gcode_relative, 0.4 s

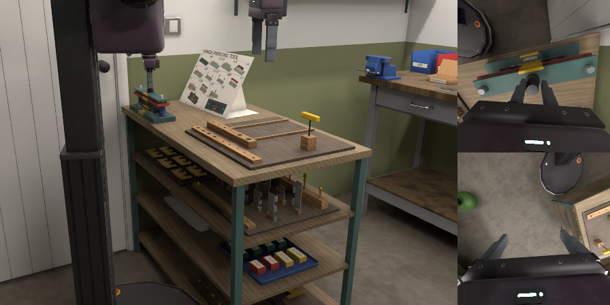R 337 -371 1235, 0 0 -100, 0 100 0, 110. L 98 735 958, 0 0 -100, -5 100 0, 31. Base. Camera 80 -1381 1361, 17 93 -33, 98 -17 1

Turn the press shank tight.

T2 G91 G1 X0.7 Y0.5 Z-0.2 A0.1 B0.1 C51.6 S31.2
